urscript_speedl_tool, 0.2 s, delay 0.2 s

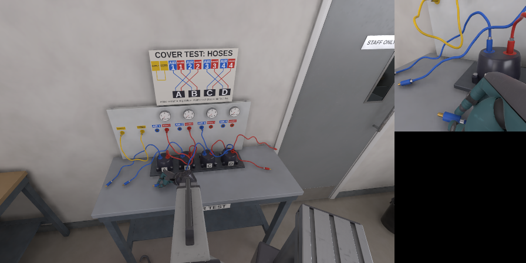R -219 822 643, -66 74 -16, -28 -4 96, 0, tips 16 37 122, 16 61 122, 7 31 72, -8 28 66, -17 31 57. Base. Head -64 35. Camera 1696, 0 58 82, 100 0 0

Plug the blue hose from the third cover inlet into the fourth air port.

speedl(in_tool([0.013, 0.001, -0.015, 0.00, 0.00, 0.00]), a=5)
rq_move(254)
set_thumb([0.004, 0.008, -0.005])
set_index([0.002, -0.005, -0.002])
set_middle([0.000, 0.003, -0.006])
set_ring([-0.005, 0.002, -0.002])
set_little([0.000, 0.000, 0.000])
set_base([0.000, 0.000, 0.00])
set_head([0.00, 0.00])
